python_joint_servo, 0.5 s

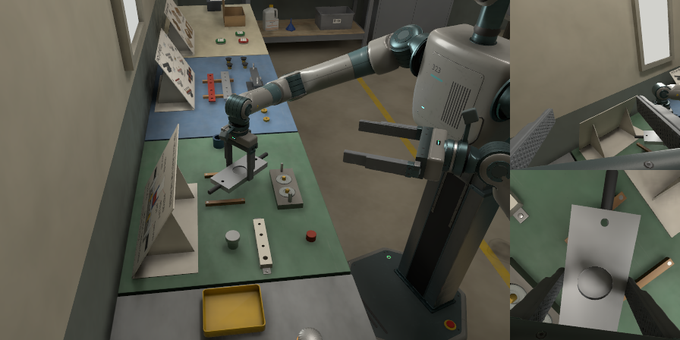R joints 51 40 -47 89 -120 103 10, 647 -330 937, 0 0 -100, 42 -91 0, 90. L joints 39 53 -11 134 -107 49 10, 586 185 1362, 66 -74 -7, -75 -66 -5, 128. Torso joints 823. Base. Camera 1071 744 1829, -33 -72 -61, -91 41 0
right.servo_j([0.891, 0.694, -0.826, 1.555, -2.102, 1.792, 0.171])
right.gripper.move(0.090)
left.servo_j([0.679, 0.920, -0.196, 2.341, -1.862, 0.847, 0.167])
left.gripper.move(0.128)
torso.move(0.823)
base.move(0.000, 0.000, 0.000)

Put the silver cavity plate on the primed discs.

right.servo_j([0.873, 0.733, -0.859, 1.684, -2.058, 1.802, 0.768])
right.gripper.move(0.080)
left.servo_j([0.677, 0.920, -0.194, 2.342, -1.862, 0.846, 0.166])
